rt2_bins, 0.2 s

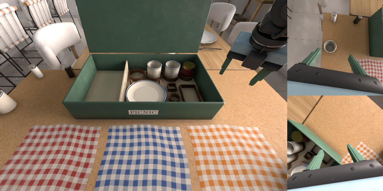R 538 -293 155, 22 -16 -96, -61 -80 -1, 75. L 486 533 183, 46 -10 -88, -18 -98 2, 88. Base. Head 0 48. Camera 241 0 391, 67 0 -74, 0 -100 0

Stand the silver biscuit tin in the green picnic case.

0 106 102 128 134 133 130 80 128 128 128 128 128 128 50 128 128 128 128 128
